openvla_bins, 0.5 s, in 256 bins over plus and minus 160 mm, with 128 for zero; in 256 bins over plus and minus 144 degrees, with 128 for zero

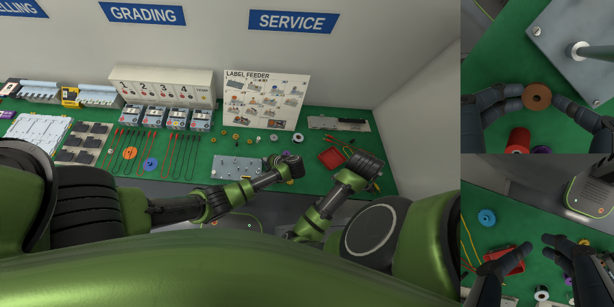R 468 109 721, 0 42 91, -94 30 -14, 13, tips 0 -16 146, 12 15 147, -12 14 147. L 209 95 884, 0 43 90, -59 -73 35, 36, tips 0 28 130, 12 -26 131, -12 -26 131. Base. Camera 843, 0 -42 -91

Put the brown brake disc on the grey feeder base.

128 128 128 128 128 128 26 128 128 128 128 128 128 128 128 128 125 113 104 128 128 129 38 128 122 124 128 132 126 128 133 126 128 128 128
